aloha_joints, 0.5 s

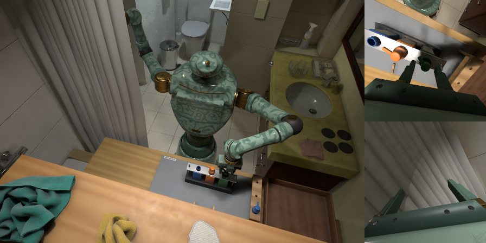R joints 101 140 -13 110 -97 77 14, 108 -548 674, 87 -48 14, -40 -85 -35, 110. L joints 126 48 -116 112 -104 95 -140, 458 227 186, 0 0 -100, -17 98 0, 48. Torso joints 299. Base. Camera 1043 144 1213, -62 -17 -76, -28 96 2
[2.197, 0.833, -2.019, 1.951, -1.810, 1.652, -2.441, 0.44, 1.760, 2.437, -0.227, 1.928, -1.699, 1.337, 0.248, 1.00, 0.299, 0.000, 0.000, 0.000]

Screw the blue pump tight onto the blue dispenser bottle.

[2.225, 0.871, -2.010, 1.782, -1.821, 1.765, -2.031, 0.44, 1.761, 2.437, -0.227, 1.929, -1.699, 1.338, 0.248, 1.00, 0.299, 0.000, 0.000, 0.000]
